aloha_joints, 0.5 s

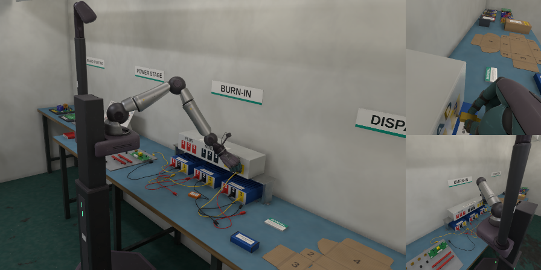R joints 23 65 -24 85 14 -9 63, 557 -441 176, 50 -3 -87, -5 -100 0, 0, tips 14 37 124, 16 58 125, 7 45 63, -10 43 56, -22 42 51. Torso joints 856. Base. Camera -727 -1516 887, 65 70 -29, 74 -67 5
[0.405, 1.126, -0.420, 1.483, 0.247, -0.148, 1.092, 0.00, 0.014, 0.037, 0.124, 0.016, 0.058, 0.125, 0.007, 0.045, 0.063, -0.010, 0.043, 0.056, -0.022, 0.042, 0.051, 0.856, 0.000, 0.000, 0.000]

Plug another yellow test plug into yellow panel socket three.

[0.309, 1.170, -0.520, 1.445, 0.347, -0.088, 1.138, 0.00, 0.022, 0.068, 0.108, 0.023, 0.025, 0.107, 0.007, 0.045, 0.063, -0.010, 0.043, 0.056, -0.022, 0.042, 0.051, 0.856, 0.000, 0.000, 0.000]
